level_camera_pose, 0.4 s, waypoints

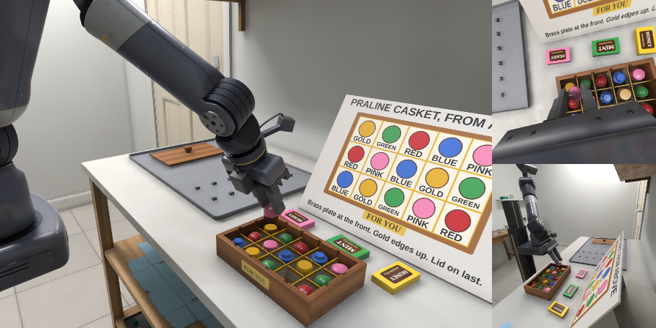R 50 293 589, 35 88 32, 69 -1 -72, 28. Base. Camera 393, 0 34 94, 100 -1 0
R512573397535588532569499428028 B500500500

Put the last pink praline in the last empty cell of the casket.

R515573373535588532569499428025
